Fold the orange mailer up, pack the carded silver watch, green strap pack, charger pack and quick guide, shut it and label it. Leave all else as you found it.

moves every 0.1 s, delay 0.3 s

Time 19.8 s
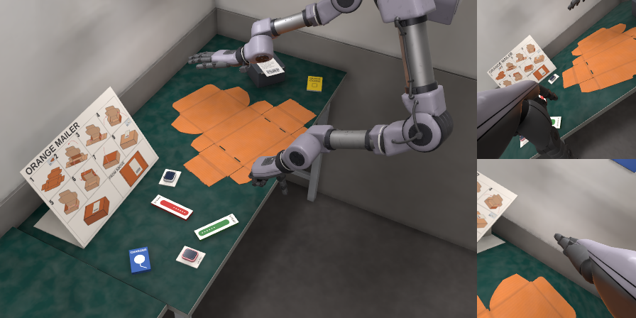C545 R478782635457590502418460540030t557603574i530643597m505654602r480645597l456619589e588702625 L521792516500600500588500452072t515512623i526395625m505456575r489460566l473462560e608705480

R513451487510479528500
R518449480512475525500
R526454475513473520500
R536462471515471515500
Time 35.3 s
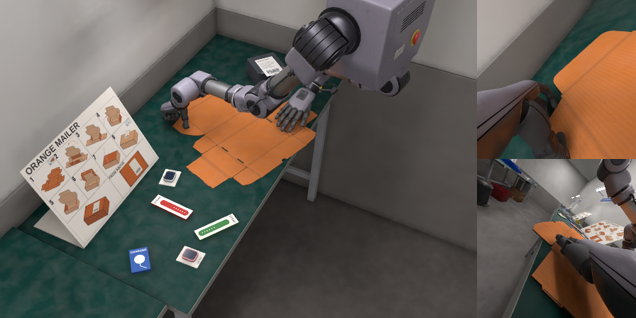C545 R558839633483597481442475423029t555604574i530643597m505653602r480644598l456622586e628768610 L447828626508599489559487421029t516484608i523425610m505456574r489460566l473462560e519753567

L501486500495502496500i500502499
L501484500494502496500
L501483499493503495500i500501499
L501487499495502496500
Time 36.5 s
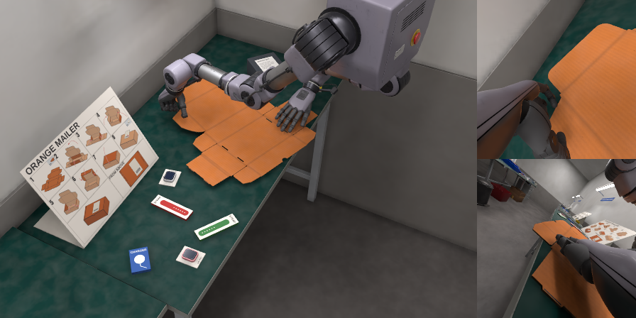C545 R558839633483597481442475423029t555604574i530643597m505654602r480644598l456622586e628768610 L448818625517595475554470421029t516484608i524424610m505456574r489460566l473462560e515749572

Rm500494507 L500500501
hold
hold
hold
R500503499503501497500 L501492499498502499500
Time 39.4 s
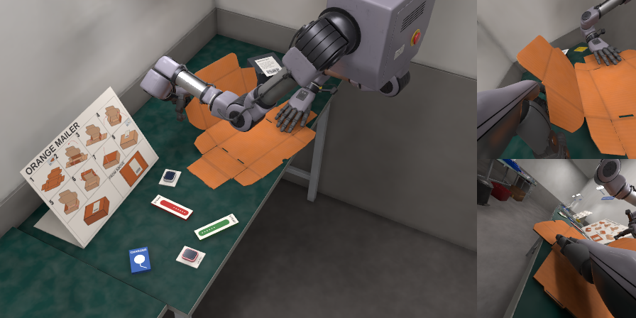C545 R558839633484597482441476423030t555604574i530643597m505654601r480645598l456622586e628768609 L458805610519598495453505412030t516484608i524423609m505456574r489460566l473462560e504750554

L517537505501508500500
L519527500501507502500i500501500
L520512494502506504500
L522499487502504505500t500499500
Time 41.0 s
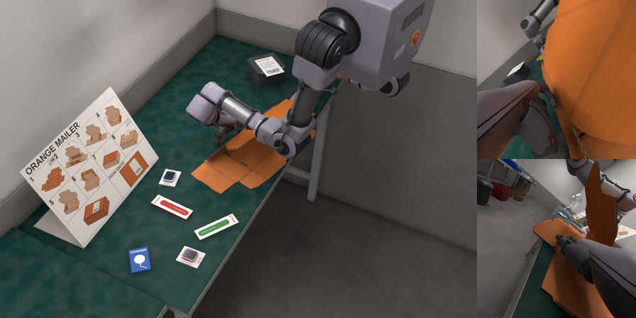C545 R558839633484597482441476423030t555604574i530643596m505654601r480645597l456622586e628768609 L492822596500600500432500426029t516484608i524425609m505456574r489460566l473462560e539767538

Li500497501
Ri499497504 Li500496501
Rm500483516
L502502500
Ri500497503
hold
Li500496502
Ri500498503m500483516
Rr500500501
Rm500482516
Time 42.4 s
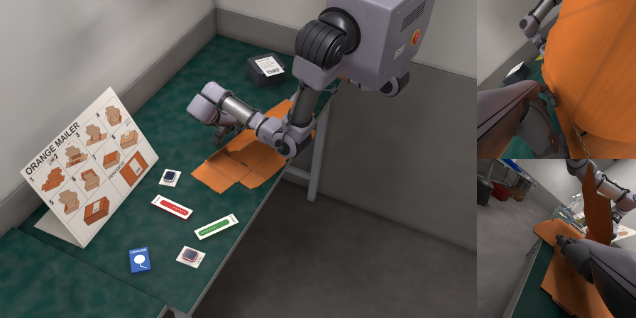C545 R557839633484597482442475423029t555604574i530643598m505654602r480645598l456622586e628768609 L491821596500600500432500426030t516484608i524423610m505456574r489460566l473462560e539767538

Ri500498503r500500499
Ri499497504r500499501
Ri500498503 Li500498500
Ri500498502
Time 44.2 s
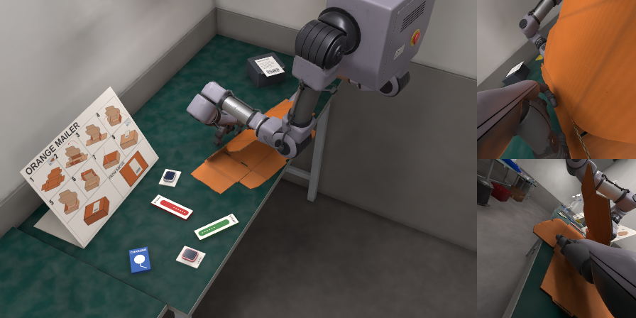C545 R557839633484597482442475423029t555604574i530643598m505653602r480644598l456622586e628768609 L492822596500600500432500426030t516484608i524423610m505456574r489460566l473462560e540767538

Ri500500498 L482493500503501497500
Ri500501497 L473491501504501496500
Ri500501496 L470492503504501496500
Ri500502495 L468496502504499496500i500501499
R502505501i500502494 L467498499504497497500
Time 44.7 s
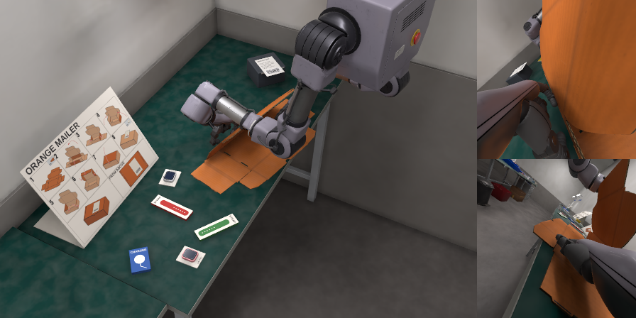C545 R557839633484597482442476423029t555604574i530643598m505653602r480644598l456622586e628768609 L485819596504600503432505427030t516484608i524422611m505456574r489460566l473462560e531766537

R502505501i499500500m500481516 L466501495503495498500
Ri500501501 L468502493503494499500i500501500
L478502494502495499500
Ri500498503 L491501497
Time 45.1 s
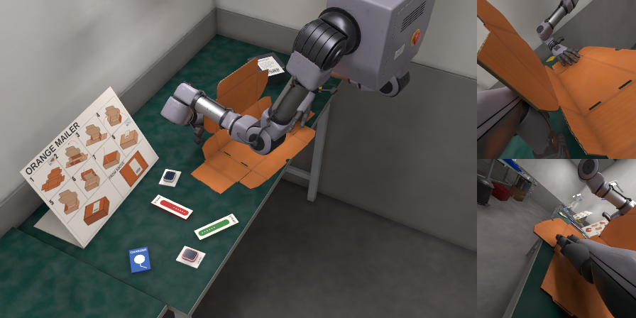C545 R557839633484597482441476423030t555604574i531645593m505654601r480645598l456622586e628768609 L472818596508599508435512425030t516484608i524422610m505456574r489460566l473462560e517761537

Rm500480517
hold
Rm500480518 L500500500
Ri500499501
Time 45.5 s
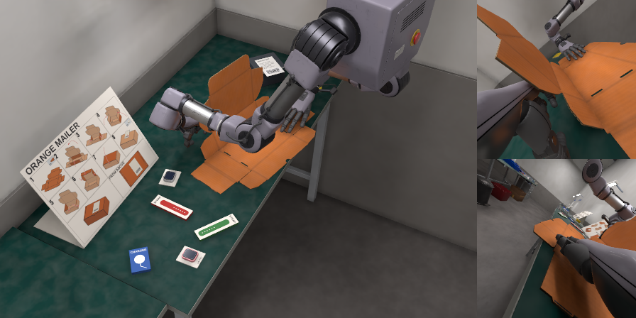C545 R557839633484597482441476423030t555604574i530644596m505654601r480645597l456622586e628768609 L466819595509599510438514423030t516484608i524423610m505456574r489460566l473462560e513759536

L496501496500497500500
Ri500499502 L485501485500491500500
L475501474501485500500
L471500470501482500500
Ri500499501 L477500474500484500500
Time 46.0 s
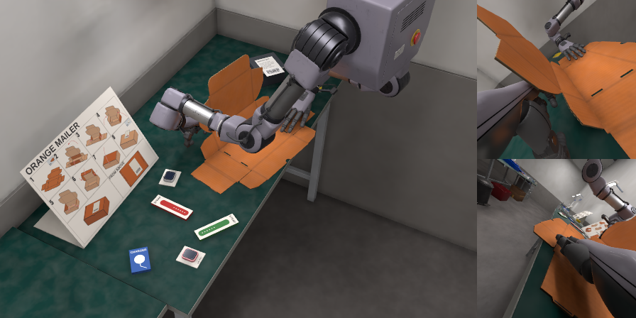C545 R558839633484597482441476423030t555604574i530643596m505654601r480645597l456622586e628768609 L465819594509599511441514421030t516484608i524423610m505456574r489460566l473462560e512759533

Ri500499501 L488500486500491501500
hold
hold
L500500500500500500500
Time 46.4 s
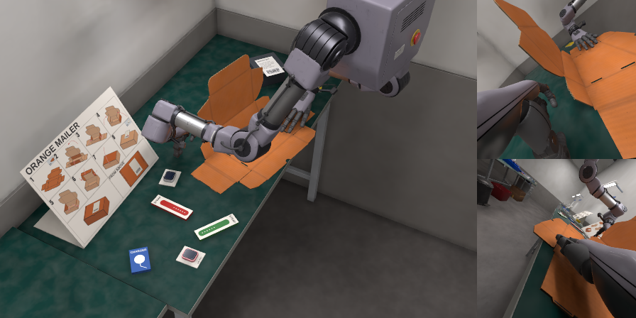C545 R557839633484597482441476423029t555604574i530643597m505653602r480645598l456622586e628768609 L454819583506599512460514409030t516484608i524423610m505456574r489460566l473462560e509757522

R502506502 L504502496500499500500
R503508502505501494500 L513505486500495500500
R504510502507502492500m500479518 L522506486500496500500
R504512501508502491500 L525504504500506500500
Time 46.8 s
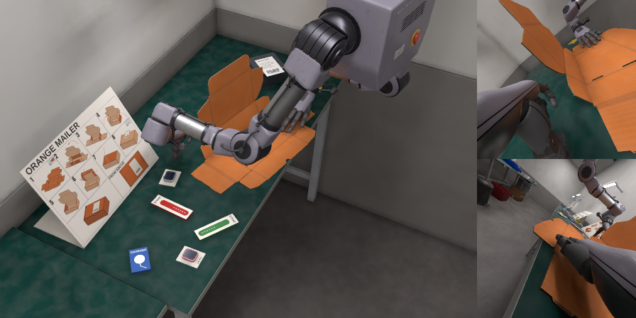C545 R557839633484597482441476423030t555604574i530643597m505654602r480645598l456622586e628768609 L454819582505599513461514409030t516484608i524423610m505456574r489460566l473462560e509757521

R504513502508502491500m500477521 L524501527501515500500
R503513502 L526499540500517500500
Ri499495506 L530499536498514498500
Ri499494507 L532496529495509496500
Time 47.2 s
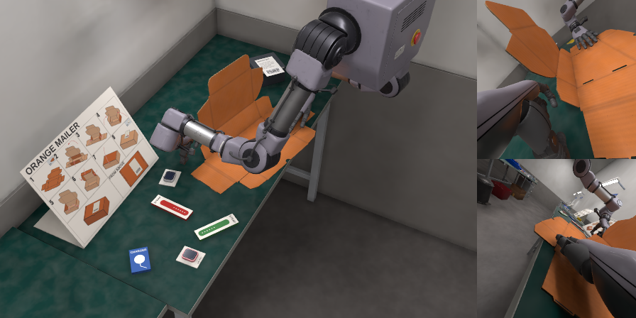C545 R558839633486598484440479423032t555604574i531646594m505657597r480647594l456622586e627767608 L462821581505599513458514410030t516484608i524423610m505456574r489460566l473462560e516760519

Ri499493508m500473525r501496506 L530493516493505495500
Rr501495506 L529493500492503497500
Ri499493508m500471526r501495506 L530495490494501501500
Ri499493508m500470526 L531499486497500506500
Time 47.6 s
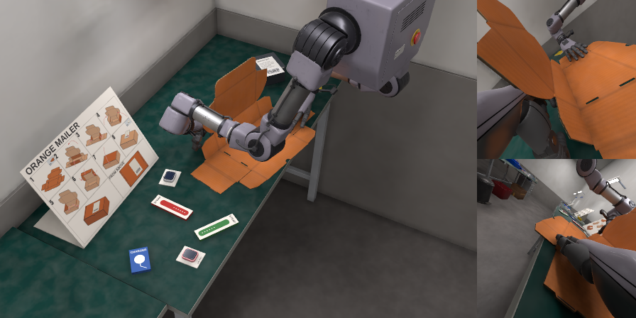C545 R558840634486598484441478423033t555604574i531647593m505658596r480648593l456622586e627768609 L475820595511599508444512418030t516484608i524423610m505456574r489460566l473462560e522763533

Ri499492508m500469526r501494507 L533505487499500508500
Ri499492508m500469526r501493508 L533511491500501507500i500499500
Ri499493508m500468526r501493508 L527513495499501505500
Ri499493508r501493508 L515509498499500503500i500498501
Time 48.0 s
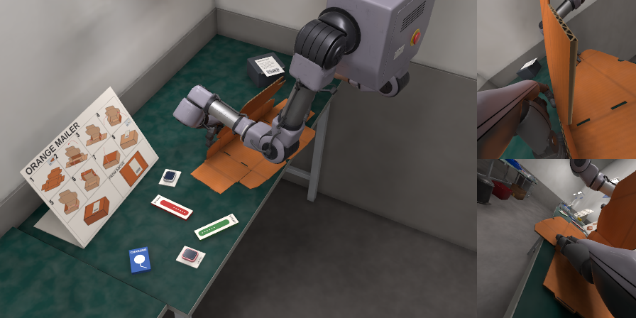C545 R558840633485597483441478423032t555604574i531646594m505657598r480647595l456622586e627768609 L487818591506600501442504418029t516484608i524424609m505456574r489460566l473462560e537767529

Ri499492508r501493508 Li500496502
Ri499492509r501493508 Li501494503
Ri499492509r501493507 L506506496t502499500i500493503
Ri499493508 Li501492503
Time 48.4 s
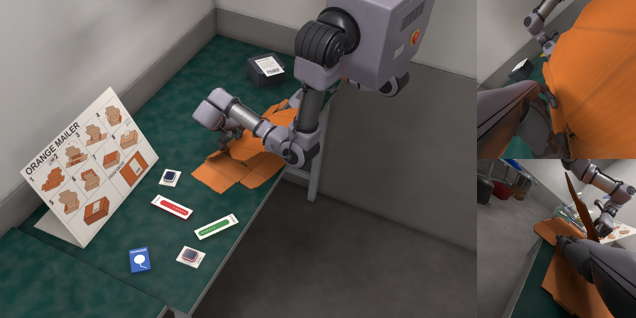C545 R557839633485597483441477422031t555604574i530644595m505656599r480646596l456622586e627767609 L494821590499600500442500418028t514484608i523427608m505456574r489460566l473462560e545768529

Ri499492509 Lt503499501i501491504
Ri499491509r501493507 Lt503500501
Ri499491510 Li501490504
Li501490504
Rr501493507 Lt504501500i501489504
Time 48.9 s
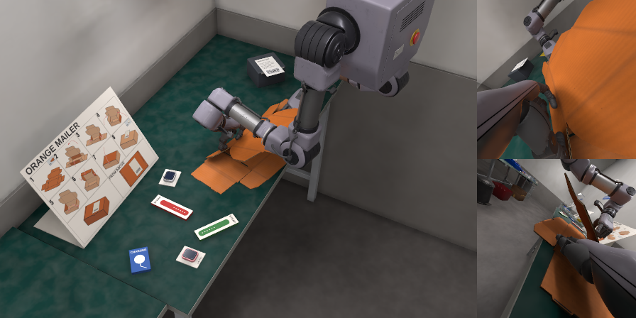C545 R557839633484597483442477422030t555604574i530644596m505655600r480645597l456622586e628768609 L494821590499600500442500418027t514483608i523426608m505456574r489460566l473462560e545768529

hold
Li501489504
Ri499491509r501493508
Lt503501501i501489504
hold
Ri499491509
Rr501493507
Lt503502501
Ri499491509
hold
Lt503502500
Ri499490509
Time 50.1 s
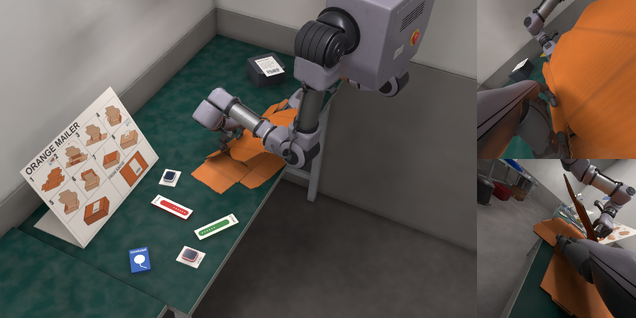C545 R557839633484597483442477422030t555604574i530643597m505655600r480644598l456622586e628768609 L494820590499600501442500418030t516484608i524423610m505456574r489460566l473462560e545768528

hold
Rm500471523
hold
Ri499491509
Lt502502501
Ri499491510
Li501491504
Ri499490511
hold
Ri499490510m500472523r501494506 Li501492503
hold
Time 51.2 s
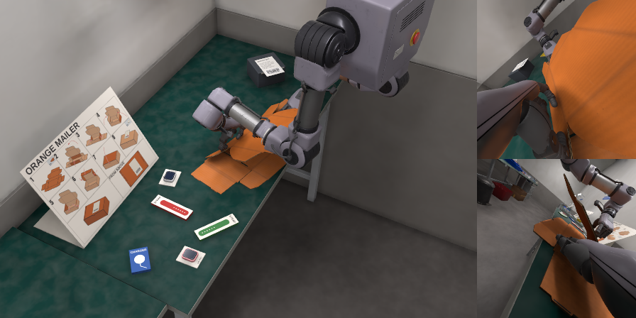C545 R557839633484597483442477422030t555604574i530644597m505655600r480644598l456622586e627768609 L494820590499600501442500418030t516484609i524423610m505456574r489460566l473462560e545768528

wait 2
L503506496500501499500
L493501495502502498500
L482497494503502497500t501502500
L473496496504501497500i500496501
L468495498505500497500t499499500i500504500
L466497496505498497500t499495500i499510499m500500498r500500498l500500499
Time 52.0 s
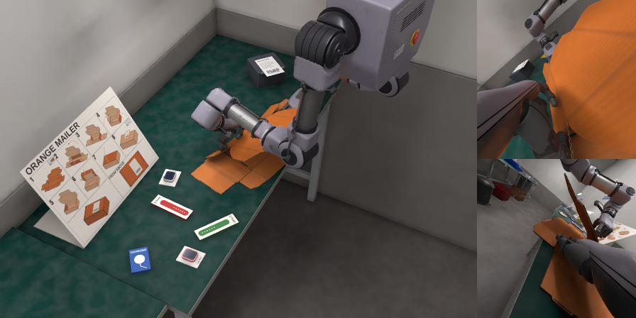C545 R557839633485597483441477422030t555604574i530644597m505655600r480645597l456622586e627768609 L492820589502600503441503419033t517485609i524417612m505456574r489460566l473462560e539767526

Rr501494507 L467500492504496498500t499492499i499513498m500500497r500500497l500500497
L467502489503494498500t499492498i499511496m500500497r500500497
Rm500471523 L470502485502492499500t499503500i500499498m500500502r500500502l500500501
L472502477501488500500
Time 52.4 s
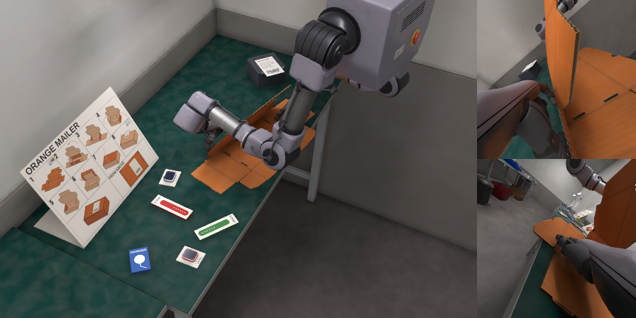C545 R558839633485597483441477423030t555604574i530644597m505655600r480645597l456622586e627768609 L479818588506599509442511419028t516483609i524422612m505456573r489460565l473462559e525764523

Rr501494506 L474501470501484500500
L476501466501481500500l500500501
L481501471500483500500
Ri498489509 L490501483
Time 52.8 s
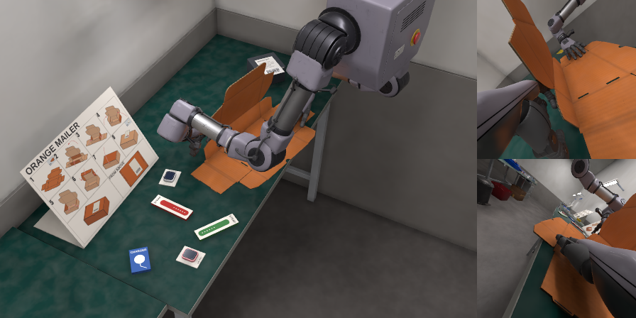C545 R558839633485597483441477423030t555604574i530643597m505655600r480645598l456622586e627768609 L466819581506599512455513412028t515483608i524424610m505456574r489460566l473462559e517760513

hold
hold
Ri499491509
Ri499492508
